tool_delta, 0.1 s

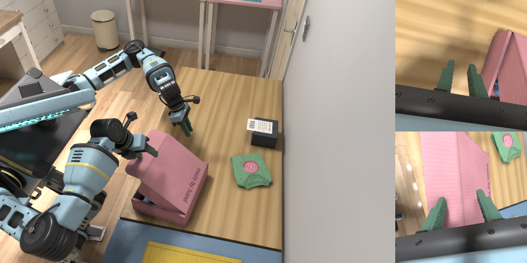R -146 801 670, 45 85 29, 89 -41 -19, 54. L -4 906 889, 38 91 -17, -24 -8 -97, 24. Base. Camera 1813, 3 71 70, 100 -4 0

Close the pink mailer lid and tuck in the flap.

R499496503500500500501 L509498509506491504500 B500500500
